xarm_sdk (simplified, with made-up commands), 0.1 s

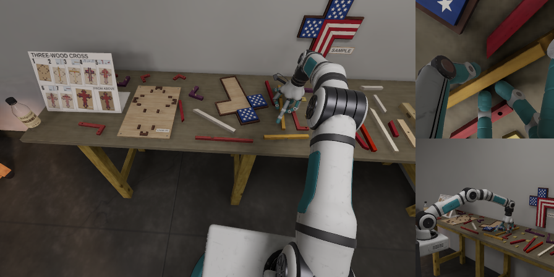R 772 -51 20, 0 12 -99, 1 -99 -12, 28, tips 0 -22 146, 110 -35 132, 13 18 147, -13 18 147, -110 -36 132. Base. Camera 17 198 705, 60 9 -80, 15 -99 0
arm.set_servo_cartesian([772.0, -51.1, 19.9, -173.0, 0.2, 0.8])
arm.set_gripper_position(149)
arm.move_thumb(0.0, -21.6, 146.4)
arm.move_index(110.2, -35.5, 131.7)
arm.move_middle(12.6, 17.6, 146.6)
arm.move_ring(-13.1, 17.9, 146.8)
arm.move_little(-110.1, -35.5, 131.7)
base.move(0.0, 0.0, 0.0)

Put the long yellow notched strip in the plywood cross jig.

arm.set_servo_cartesian([771.5, -51.1, 18.0, -173.0, 0.1, 0.8])
arm.set_gripper_position(148)
arm.move_thumb(0.0, -22.0, 146.8)
arm.move_index(113.3, -36.8, 128.2)
arm.move_middle(12.9, 17.5, 146.8)
arm.move_ring(-12.8, 17.6, 147.1)
arm.move_little(-113.3, -36.8, 128.2)
